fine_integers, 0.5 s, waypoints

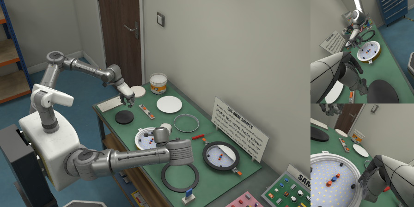R 629 -121 69, 17 11 -98, 82 54 21, 0, tips 22 47 87, 19 51 134, 7 47 81, -11 44 71. L 581 174 145, 0 0 -100, -23 97 0, 7, tips 17 -34 122, 18 -68 123, 7 -47 80, -11 -43 71. Base. Camera -202 -1000 1402, 49 57 -66, 76 -65 0
62925,-12096,6851,14397,26657,2787,0,2245,4737,8669,1859,5145,13438,670,4731,8052,-1106,4358,7130,58075,17411,14526,3615,-31188,37,714,1693,-3393,12225,1850,-6766,12348,659,-4688,8004,-1096,-4332,7127,0,0,0

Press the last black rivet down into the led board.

63099,-12266,6821,14380,26661,2792,0,2294,4738,8643,1846,5105,13428,651,4706,8069,-1107,4358,7123,58158,17309,14495,3615,-31183,26,673,1708,-3384,12223,1843,-6734,12336,628,-4744,7952,-1098,-4324,7069,-4,2,4
